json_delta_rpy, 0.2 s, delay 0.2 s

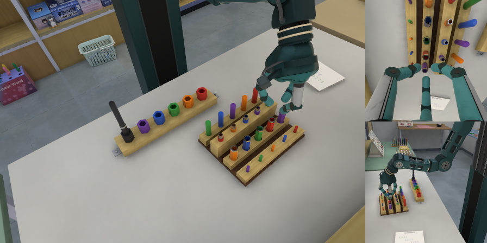R 537 -29 115, -1 -1 -100, -90 43 0, 25, tips 0 -21 152, 18 11 153, -18 11 152. Camera 746 -411 546, -56 31 -77, 59 80 -11

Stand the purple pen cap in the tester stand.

{"arm": {"position": {"x": 0.2, "y": 2.6, "z": -4.5}}}
